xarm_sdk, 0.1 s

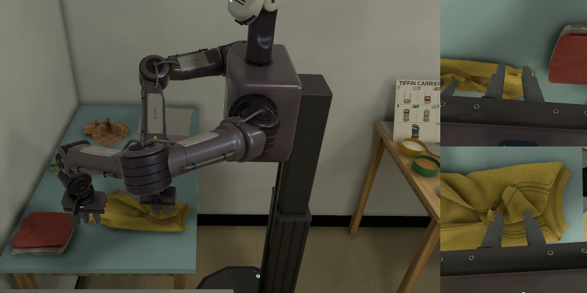R 340 41 907, -2 -28 -96, -100 7 0, 29. L 527 173 996, -2 -26 -97, 100 -6 0, 24. Base. Camera 205 1037 1868, -4 -82 -57, -100 2 4
right.set_servo_cartesian([340.4, 40.5, 906.6, -180.0, -16.2, -93.9])
right.set_gripper_position(226)
left.set_servo_cartesian([527.2, 173.5, 996.2, -180.0, 14.9, 86.4])
left.set_gripper_position(188)
base.move(0.0, 0.0, 0.0)

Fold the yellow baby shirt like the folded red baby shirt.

right.set_servo_cartesian([341.2, 40.1, 908.0, -180.0, -15.9, -93.9])
left.set_servo_cartesian([527.2, 173.3, 996.2, -180.0, 14.9, 86.4])
base.move(-0.1, 0.0, 0.0)
